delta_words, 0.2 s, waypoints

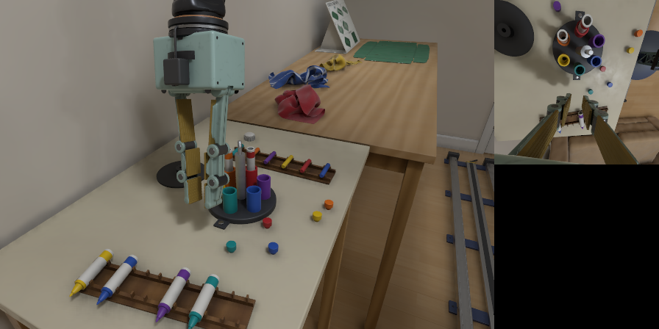R -80 309 446, -2 95 -31, 84 -15 -52, 30. Camera 407, -1 50 86, 100 2 0

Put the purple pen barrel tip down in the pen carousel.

R left 3 down 9 near 20 tipnear 10 ccw 5 tipleft 9
